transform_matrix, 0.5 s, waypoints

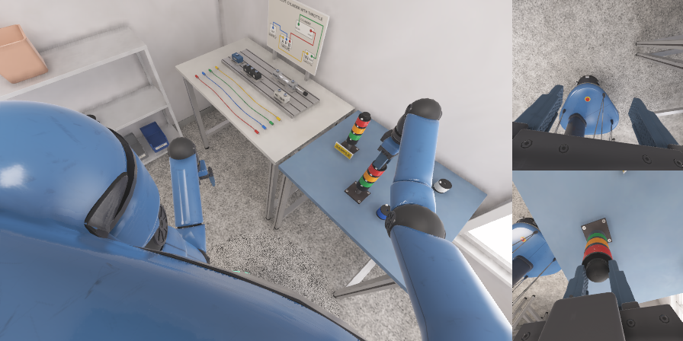R 696 -125 232, 0 0 -100, 87 -49 0, 32. L 342 422 132, 3 1 -100, 74 -67 1, 94. Base. Camera 91 35 866, 47 27 -84, 49 -87 0
right matrix: 0.491 0.871 0.003 0.696 0.871 -0.491 0.004 -0.125 0.005 0.001 -1.000 0.232; gripper: 0.032
left matrix: 0.671 0.741 0.026 0.342 0.741 -0.671 0.015 0.422 0.028 0.010 -1.000 0.132; gripper: 0.094
base: 0.000 0.000 0.000

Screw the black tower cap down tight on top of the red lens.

right matrix: 0.999 -0.041 0.004 0.696 -0.041 -0.999 -0.001 -0.125 0.004 0.001 -1.000 0.231; gripper: 0.000
left matrix: 0.671 0.741 0.026 0.342 0.741 -0.671 0.015 0.422 0.028 0.010 -1.000 0.131
